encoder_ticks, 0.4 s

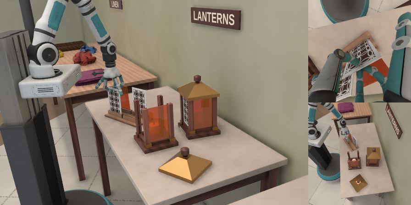R joints -47 23 133 -1 24 -2, 318 273 166, 0 -1 -100, 65 76 0, 13, tips 0 -14 133, 113 -37 129, 8 11 133, -9 12 133, -113 -37 129. Torso joints 756. Base. Camera 663 -1412 730, -6 93 -36, 100 4 -7
1517,2313,3559,2042,2322,2023,13,0,-14,133,113,-37,129,8,11,133,-9,12,133,-113,-37,129,756,0,0,2048

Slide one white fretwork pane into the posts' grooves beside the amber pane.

1518,2319,3562,2044,2308,2020,0,0,-6,133,113,-37,129,3,4,133,-4,5,133,-112,-37,129,756,0,0,2048
